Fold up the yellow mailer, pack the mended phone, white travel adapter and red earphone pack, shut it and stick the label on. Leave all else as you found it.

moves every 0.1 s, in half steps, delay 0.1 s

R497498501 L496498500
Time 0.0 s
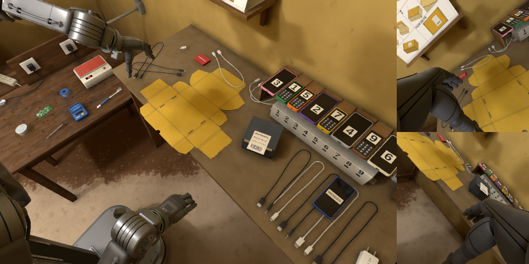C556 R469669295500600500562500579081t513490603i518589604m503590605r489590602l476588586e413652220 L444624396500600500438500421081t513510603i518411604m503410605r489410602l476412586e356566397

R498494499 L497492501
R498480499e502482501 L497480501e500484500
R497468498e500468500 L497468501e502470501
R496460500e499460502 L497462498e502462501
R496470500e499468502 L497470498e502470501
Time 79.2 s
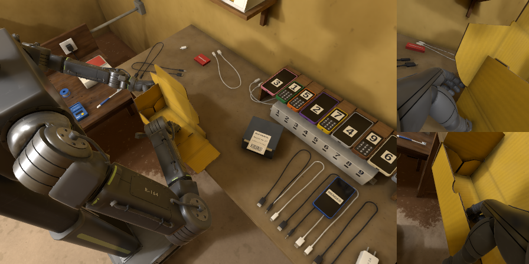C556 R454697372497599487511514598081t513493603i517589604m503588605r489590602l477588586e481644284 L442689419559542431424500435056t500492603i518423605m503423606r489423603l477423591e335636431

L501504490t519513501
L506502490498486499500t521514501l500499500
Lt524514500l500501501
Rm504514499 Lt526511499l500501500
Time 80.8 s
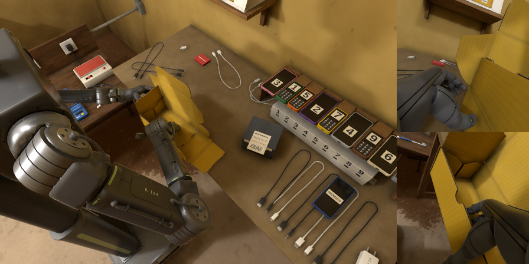C556 R454698372496599488511513599081t513490603i518589604m504606601r489590602l477588586e480644285 L436687414580547462448520417043t511486604i518432605m503430605r489429603l477428592e321649399

Rm502468507 L496492486544508488500t503506501i500499500
Rm501466507 L500490487544516488500t504506501i500499500e514514446
Ri500499500m501463506 L502490488547520487500t504506501e516512459
Ri499498500m501461505 L503492487544522488500t504506500e516512472
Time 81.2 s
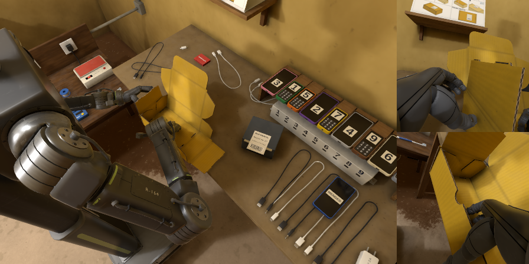C556 R454698373496599488511513599081t513489603i519589604m504605602r489590602l477588586e480644285 L435685413582549470448543426046t511489604i518431605m503430605r489429603l477428592e321652386

Rt500502500i499498500m501458504 L503492487542526488500t504505500
Rt500503501i499499501m501457503 L503494487539530488500t504505500
Rt500503501i500501500m500462501 L505494488536534488500
Rt500504502i500502500 L505494488535538490500t499498500
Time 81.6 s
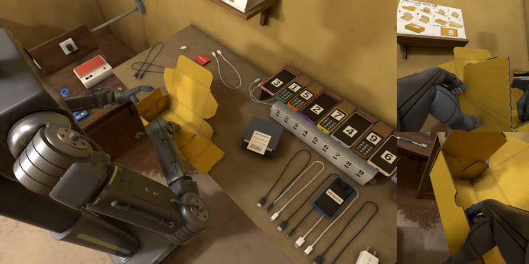C556 R454698372496599488510512599081t513489603i518588605m505586604r489590602l477588586e480644285 L435684411581550470442561446052t515494605i517430605m503430605r489429603l477428592e323654383

L506494490535538490500t498497500
Rt500505501m500490500 L505496488533540489500t498497500
Rm499517502 L505496488532540490500t499498500
Rm499524502r500496502 L505498488532540490500
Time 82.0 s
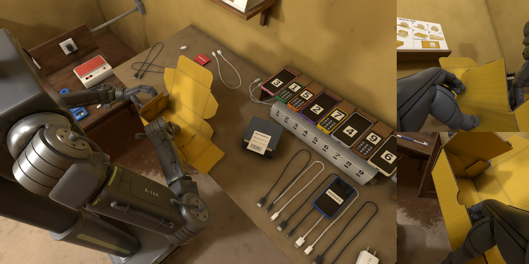C556 R453698371496599486510514598070t513493604i518591603m504561604r489593601l477588586e480644285 L435683409577552463438573471050t513492605i517430605m503430605r489429603l477428592e325654390

Rt499500500m499525501r500495502 L505498488533540491500
Rt499498500i500497501m499524501 L503498487533540491500i501502500
Rt499496499m500527499r500494503 L502498488533540491500i502502500
Rt500496499i500496502m500530499r500493503 L502500488533540491500
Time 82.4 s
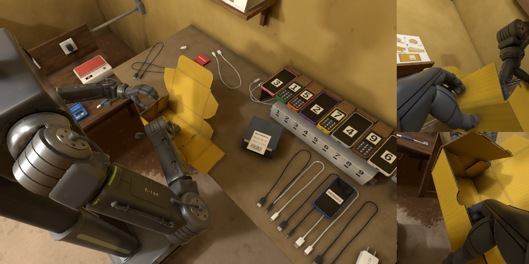C556 R453698371496599485510515598076t513492604i518592603m504569604r489594601l477588586e481644285 L435682406571555456439579501049t513491605i517430605m503430605r489429603l477428592e328653400

Rt500497499m500532498r500492503 L502500488532538496500
Ri500495502m500534496 L506502490533532507500
Rm500535495r500491502 L509504489534526518500e508476559
Rm500536494r500491502 L511504491534520528500i500502501e503468565
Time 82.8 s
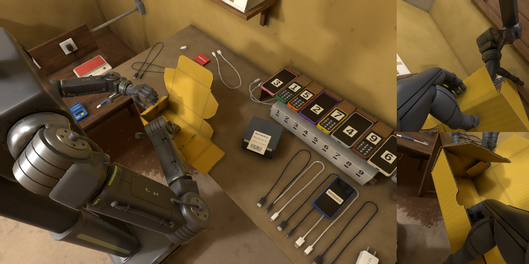C556 R454698371496599485510515598081t513489603i518589604m503577603r490593602l477588586e481644285 L435682404564562454441578523049t513491605i518430605m503430605r489429603l477428592e330652406

Rm500534493r500491502 L511506491534516534500
L511508491534514537500m500500501
L512510492534512537500i500502500
Rm500522495 L512510492534512537500
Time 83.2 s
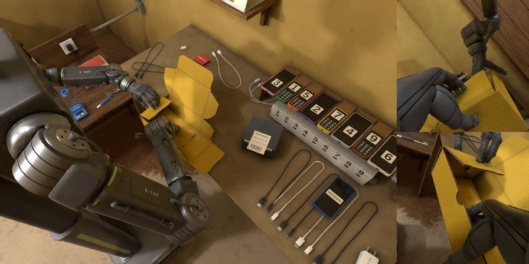C556 R454698371496599486510514598081t513489603i518588604m503596601r490589602l477588586e481644285 L436684403547580462432560542048t513491605i518431606m503430605r489429603l477428592e331647417

Rm500502501r500496502 L512510492534512537500m500501501
Ri501499500m500485506 L511510491534512537500i500500499
Rm500480507r500498502 L509512492536512538500
Rt500501501i501500500 L509516492536512538500i499499500m501501501
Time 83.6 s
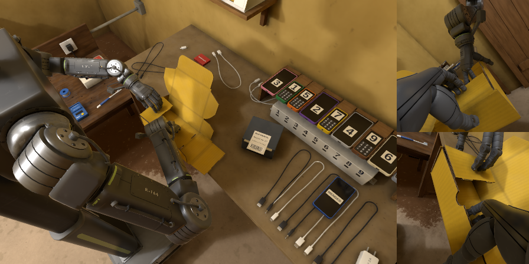C556 R454698372497599486510514598081t513488603i518586605m503603601r490587603l477588586e480644285 L437685401526594478426534558048t513491605i518432605m503430605r489429603l477428592e337640429

Rt500502501m500484505r499499501 L506520492536512538500i499498500
Ri500503499m500483505r499500500 L506526492536512541500
Rt500503501m500481505r499501500 L505530494533510538500
Rt500503501i500503499m501480506 L503532497524506531500m502501503
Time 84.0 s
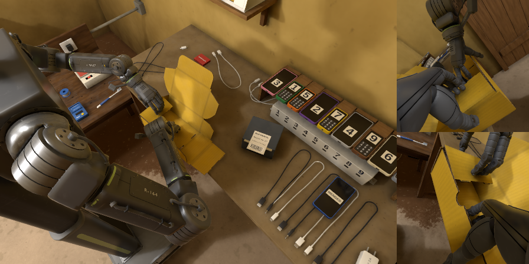C556 R453698372497599487510513599081t513489603i518587605m503600601r489587603l477588586e480644285 L437684401511599492425513565050t513491605i517429605m503429603r489429603l477428592e343640432

Rm501478506r500502500 Li501502501
Rm501477506 Li501503501
Ri500502499m501477505r500502499 Li501504501m501502504
Ri500501500m502477505 Li501505501m501502505
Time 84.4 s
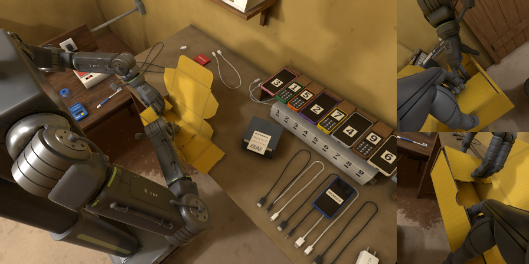C556 R454698372497599488510513599081t513490604i518589604m502595603r489589603l477588586e480644285 L438684400505600498426504567050t513491605i517427605m504430603r489429603l477428592e348640433

Ri499500500m502477505 Li501506501
Rt499500500i500501500 Li501506501m501502505
Rm502478505 L493534505t500494500i501505501m500501503
R501522493 L493526505t500488499i500507500m500502501
R500522497485504506500 L495522509505504512500t500484498i500509500m500503501r500505500l500504500
R499524504485508506500m501480504 L501522517504510511500
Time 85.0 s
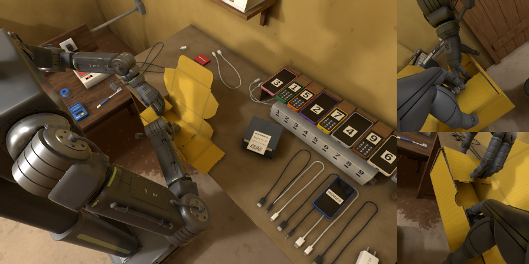C556 R454697372497599488510512599081t513490603i518589604m503590605r489590602l477588586e480644285 L438684400504600498426504567048t513489605i517427605m503429604r489429603l477428592e348640433

R497524510486512504500 L505522525505514509500t501490499l500504500
R496524515486514504500 L509522533504516508500t500494499i500509500m500505501
R496526517486516504500t499502500m501484503 L511522540505516507500t499496500i500509500m499504502
R498526522486516507500m501486503 L514524546505514507500t498498500i500508500
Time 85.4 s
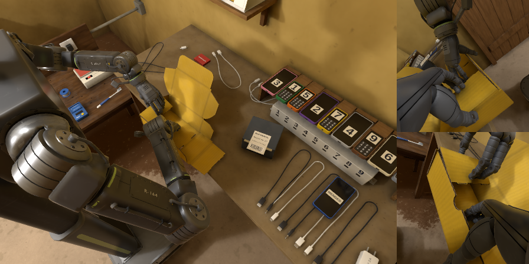C556 R453697373496599488515513598081t513488603i518589604m503585606r489590602l477588586e479646287 L438684402503600498430503571047t515485604i518425605m505427604r489434603l477433592e350640434

R497526519486514507500t499503501m501489503 L512524542505512507500t498500500r500501500
R498526514t499504501m501493502 Lt499503500i499507500r500498500l500499500
R499526507488504505500t499505501m501498502 L502524520505502507500t499504500r500496500l500495500
R502526501488500505500t499508502m501501502 L499524510505496507500t499506500i498506500m499505501
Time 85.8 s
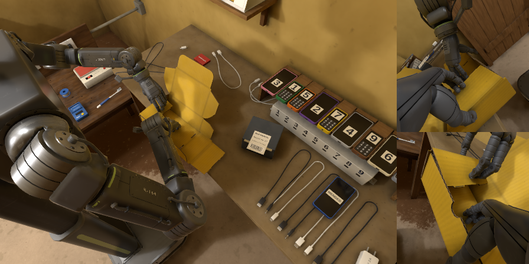C556 R453697376494599488522513597081t513486602i518589604m503578607r489590602l477588586e478647289 L440683406503600498435503576047t513485604i519425605m504426604r489434603l477433592e353639435

R503526500488496505500m501503502 L498524506t500505500i498507500
Rt499504501m501506502 Li498508500m499506502
R503526500m501508501 Li499509500m499507502
Rt499503501m501510501 Li499510500
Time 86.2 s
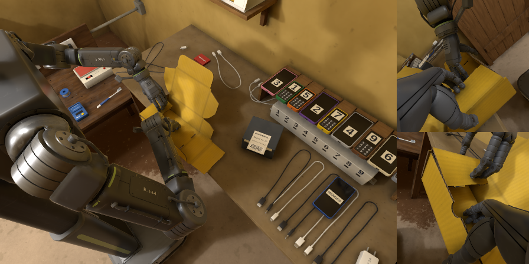C556 R453697375495599487521514597079t513492603i518589604m503578607r489590602l477588586e478647289 L440683406502600499434502575052t513490604i518425605m503427604r489431603l477428592e353639435

Rm502512501 Li499510500m500508502
Rt499503500m502514500 Li499511500
Rt499502500m501515500 Lm500508503
Rm501517499 Li499511500
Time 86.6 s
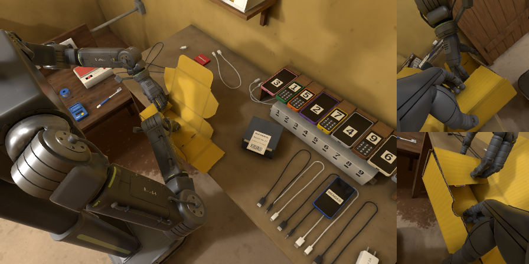C556 R453697375495599486521514597079t513493603i518589604m504580606r489590602l477588586e478647289 L440683405503600499434502575049t513491604i517429605m503428605r489431603l477428592e353639435

Rm501519499 Li499510500m500508502
R502526504t498501500m501521498 Lm500508502
Rm501523497 Li500510500m500508502
Rm501524497 Lm500508502
Rm501526496
Rm501527495
Lm500508501
Rm501528494
Rm501529494
Rm501530493
Rt499500500m501530493
Rt501500500m501531492 Lm500509501
Rt501500500m501532492
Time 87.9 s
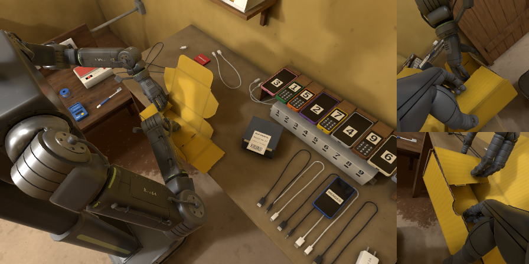C556 R452697375494599486521515597079t512493603i518589604m504582605r489590602l477588586e478647289 L440683405503600499434503575048t513491604i517431606m503430605r489431603l477428592e353639435

R502526507492500504500m501532491
Rm501533491 Lm501509501
hold
Rm501528492
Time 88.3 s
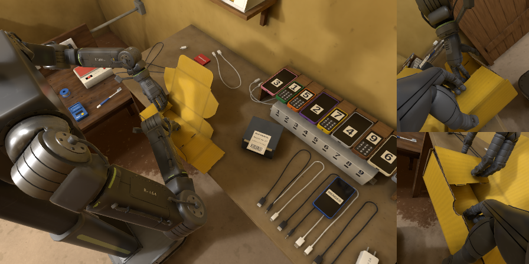C556 R452698375495599486521515597081t513493603i518589604m504590603r489590602l477588586e478647289 L440683405503600499434503575048t513491604i518431606m503430605r489431603l477428592e353639435

Rm501522493
Rt499500500m500510496 Li500508499
Rm499483507
R503520505m499478508r501501500 Lm500509500
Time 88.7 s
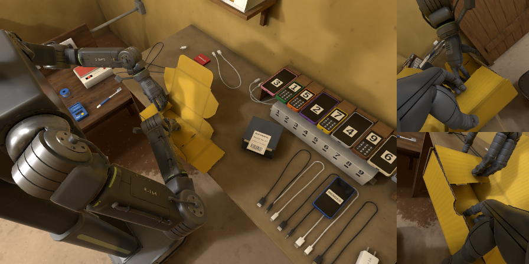C556 R452698375495599486521515597081t514492603i518589604m504610598r489590602l477588586e478647289 L440683405503600499434503575048t513491604i518431605m504430605r489431603l477428592e353639435

Rm499480507
Rm500483505r501501500
Rm500481506 Lm499510500
Rt498503501m500479506
Ri500502499m500477505
Rm500475505
Ri500503499m500474505
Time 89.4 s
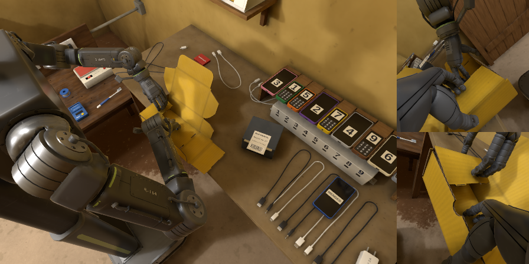C556 R453698375495599487521514597081t513491603i518588605m503600601r490590602l477588586e478647289 L440683405503600499434503575048t513491604i518431605m503430605r489431603l477428592e353639435

Rm500475505
Rt498502500m500476505 Li500507500
Ri500501500m500477504
Ri500499500m500478504 Lm500511500
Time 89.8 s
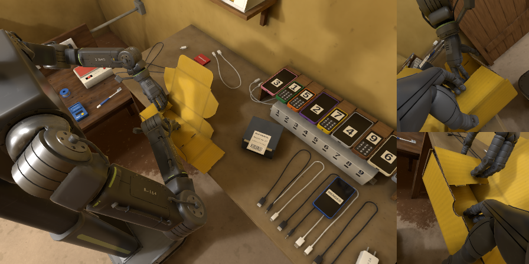C556 R453698375495599488521513597081t513492603i518590604m503591604r490590602l477588586e478647289 L440683405503600499434503575048t513491604i517431605m503430605r489431603l477428592e353639435

L495528512
hold
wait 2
R500526497m501481503 L488522495502490507500i500506500
R498528496 L483518480500480506500
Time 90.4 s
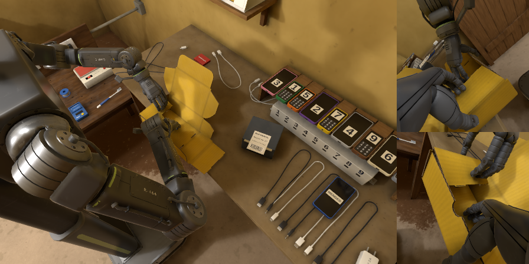C556 R453697375495599488520512597081t513493603i518589604m503589605r490590602l477588586e478647289 L440683405503600499434503575048t513491604i517431605m503430605r489431603l477428592e353639435

R497528495m501482504 L481514476496476499500m500511500
L480512478486478491500i501504500
L482508487479484482500i502502500
L486506498471486476500i501500500m501504501
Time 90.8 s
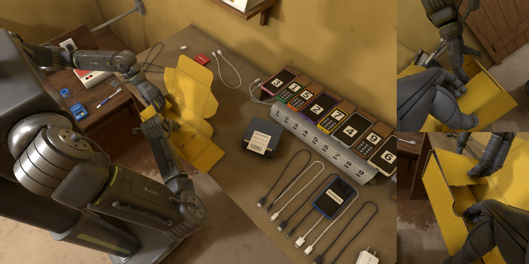C556 R452697375496599489521512597081t513493603i518589604m503589605r490590602l477588586e477647288 L438683402507600495425508566042t513491604i517436605m502436605r489431603l477428592e348640433

L489504507468488470500i500496500m502502501
Rm502483503 L491502511466488466500i500495500m502500501
L493500512467488465500m502499500
L494500513467488465500i500497500m501497500
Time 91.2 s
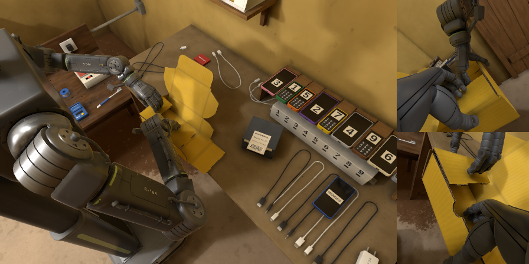C556 R452697376496599489521512597081t512493603i518589604m502588605r490590602l477588586e477647288 L437683401523595480425531558044t513491604i518432605m504437606r489431603l477428592e339639431

Rt500501500m502484503 L496498515466486463500m500496500
Rm502484504 L496500515466486463500m500496500
L494500516466486463500t500499500m499496499
L492502516466486463500
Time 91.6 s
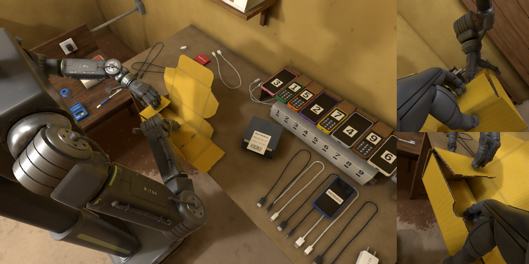C556 R452697376496599489521512597081t513494603i518589604m502589605r490590602l477588586e477647288 L436682403542584466430554546048t513492604i518430605m504433606r489431603l477428592e332641425

Rm503485503 L492502516464486462500
L492504516466484463500
L494504516466478472500
Rm503486503 L497506516466472482500
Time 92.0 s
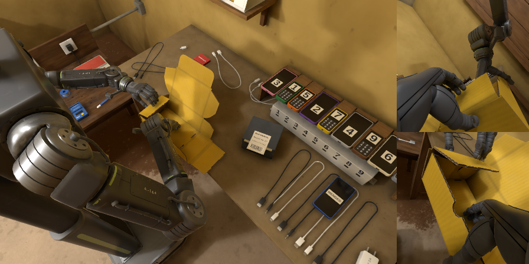C556 R452697376496599489521512597081t513494603i518589604m503588605r490590602l477588586e477647288 L435682404559567455439574530049t513492604i518430605m504431605r489431603l477428592e330648414

L500506516465466495500
Rt500500501 L500506516465462502500t499498500
L501506517466460506500
Rt500501500m503487503 L501508517467460509500
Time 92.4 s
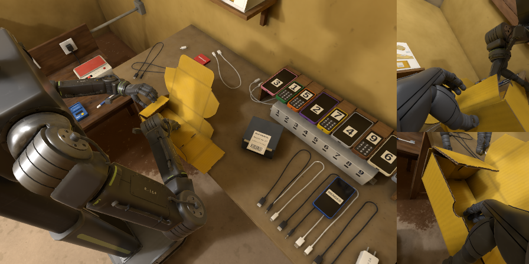C556 R452697376496599489521512597081t513491603i518589604m503589605r490590602l477588586e477647288 L435682406569556455439579505048t513491604i518430605m504431605r489431603l477428592e328651405

Rm504487504 L500508516468460510500
L500508516468460510500
L498508514468460510500t500499500
L498510514468460510500
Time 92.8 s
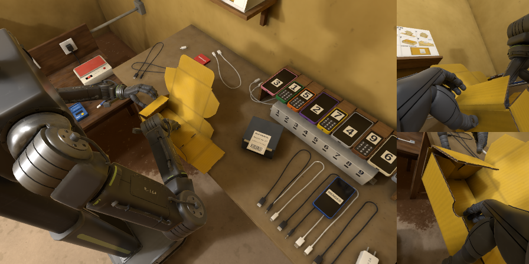C556 R452697375496599489521512597081t514493603i518589604m503589605r490590602l477588586e477647288 L435682409576553461437574478048t512491604i518430605m504431605r489431603l477428592e325652397

Rm503488503 L498510514468462510500t501499500
L500510513468462510500
L500510513465462510500
L498510514465464510500
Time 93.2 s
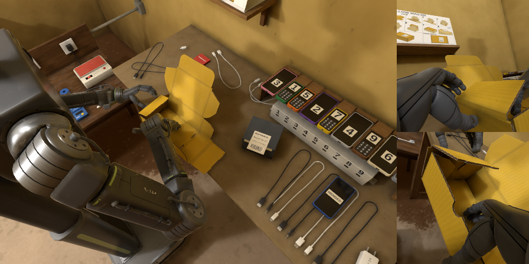C556 R452697375496599489521512597081t514493603i518589604m503589605r490590602l477588586e477647288 L434684411581551469441564450048t512491604i518430605m504431605r489431603l477428592e322653388

L496512515463468510500
Rm504489504 L497512516460472511500t502499500
Rt499501500 L497514516457476511500
L497514516456476512500
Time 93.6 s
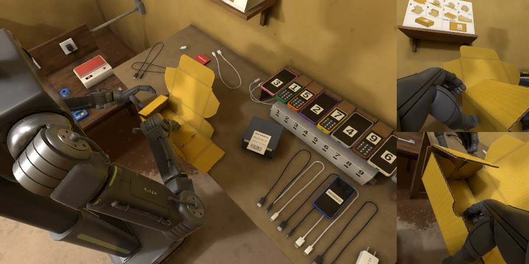C556 R453697375496599489521512597081t514493603i518589604m503589605r490590602l477588586e477647288 L434685413582549472448548429048t512491604i518430605m504431605r489431603l477428592e321652384

L496514517456478512500
L494516516456480512500t502500500
Rt498500500 L497518516456490515500t501500501
L500520518457504517500
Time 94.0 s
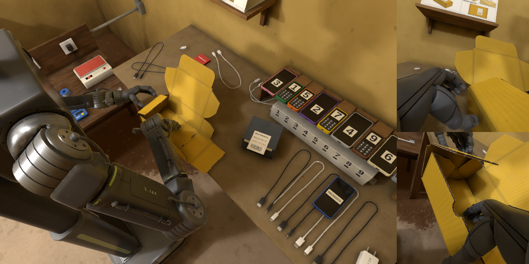C556 R453697375496599489521512597081t514494603i518589604m503589605r490590602l477588586e477647288 L433687415582548470453528416047t513490604i518430605m504431605r489431603l477428592e320651387

L502522520461516519500
Rm504490503 L500524521463522519500t501500500
L497520519473518517500t501501500
hold
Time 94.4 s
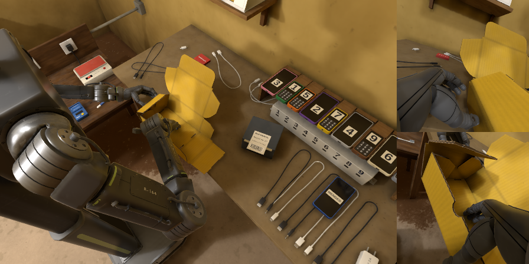C556 R453697375496599489522512597081t513493603i518589604m503589605r490590602l477588586e477647288 L433690417575547454445506417048t513490605i518430605m504431605r489431603l477428592e319646404

Rt499500500
Lt500501499
hold
Rm504491504
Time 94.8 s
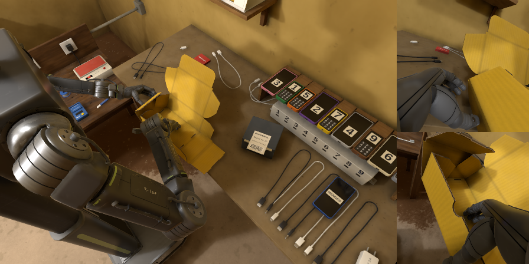C556 R453697375496599489522512597081t513493603i518589604m503589605r490590602l477588586e477647288 L432691417572547449443500418048t513491605i518430605m504431605r489431603l477428592e320642413

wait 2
Rt500501500
L502500501t499500500
hold
Rt499500500
Rm503492503
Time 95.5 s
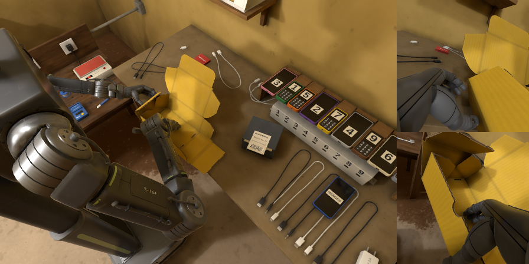C556 R453697375496599489522512597081t513494603i518589604m503589605r490590602l477588586e477647288 L432691417572547449443500418048t512491604i518430605m504431605r489431603l477428592e320642413

Rm503492503
Rm504492504 Lt501500500
Lt501500501
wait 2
Rm504493503 Lt501500500
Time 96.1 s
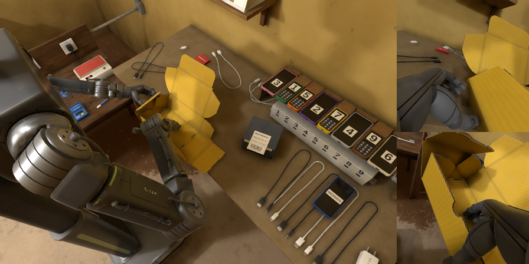C556 R452697375496599489522512597081t513494603i518589604m503589605r490590602l477588586e477647288 L432691417572547449442500418048t512491605i518430605m504431605r489431603l477428592e320642413

hold
Lt502500500
hold
hold
Rm504494503
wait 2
